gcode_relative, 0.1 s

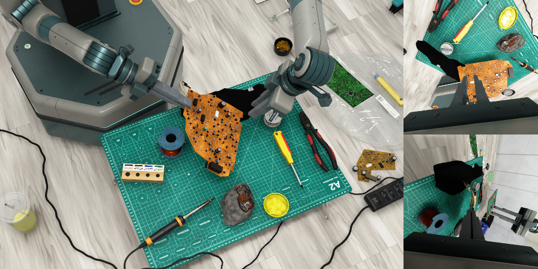R 466 77 429, 60 61 -52, 25 47 85, 2. L 595 212 467, -32 -24 -92, 64 -77 -2, 20. Base. Camera 1090 -295 1584, -40 27 -88, 53 85 2

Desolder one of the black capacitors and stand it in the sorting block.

T1 G91 G1 X0.5 Y-2.1 Z-8.6 A2.4 B-0.1 C-1.8 S0.0
